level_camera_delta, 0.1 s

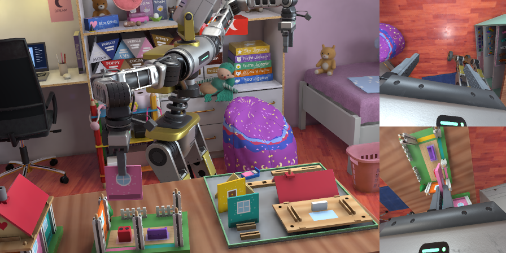R -212 543 1102, -5 100 0, 4 0 -100, 5. L 422 457 2093, 0 100 0, -37 0 -93, 110. Base. Camera 1608, -2 36 93, 100 6 0

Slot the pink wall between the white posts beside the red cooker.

R477516488499500501495 L500500500 B500500500
